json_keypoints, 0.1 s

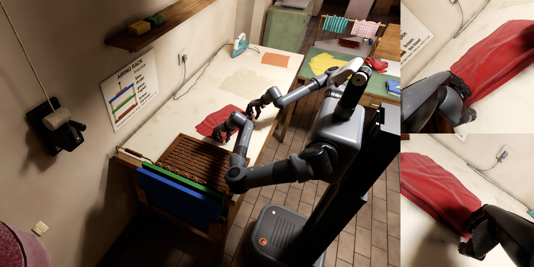R 463 -301 875, -7 2 -100, 96 -26 -7, 30, tips 17 24 123, 26 70 125, 6 70 124, -15 70 121. L 541 -29 871, -11 3 -99, -96 25 12, 31, tips 17 -23 123, 26 -70 125, 6 -70 125, -15 -71 121. Base. Camera 169 935 1885, 35 -64 -69, -88 -48 0
{"right": {"points": [471.4, -302.9, 994.4, 438.9, -294.0, 876.5, 487.2, -307.0, 872.9], "thumb": [17.1, 23.5, 123.3], "index": [25.6, 70.0, 124.7], "middle": [5.6, 70.4, 124.4], "ring": [-14.6, 70.0, 120.8]}, "left": {"points": [555.1, -32.7, 990.6, 517.1, -22.9, 874.4, 565.9, -35.8, 868.5], "thumb": [17.2, -22.9, 123.4], "index": [25.7, -70.4, 124.5], "middle": [5.6, -70.0, 124.8], "ring": [-14.7, -70.7, 121.4]}, "base": [0.0, 0.0, 0.000]}

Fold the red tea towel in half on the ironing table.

{"right": {"points": [471.5, -302.9, 994.4, 439.1, -294.0, 876.5, 487.4, -306.9, 872.9], "thumb": [17.1, 23.3, 123.2], "index": [26.2, 70.8, 124.7], "middle": [5.6, 70.5, 124.6], "ring": [-14.4, 69.9, 120.7]}, "left": {"points": [557.9, -35.4, 990.4, 518.2, -24.6, 874.8, 567.3, -37.5, 868.1], "thumb": [17.2, -23.0, 123.4], "index": [25.8, -71.2, 124.1], "middle": [5.6, -70.7, 124.8], "ring": [-15.2, -70.7, 121.4]}}
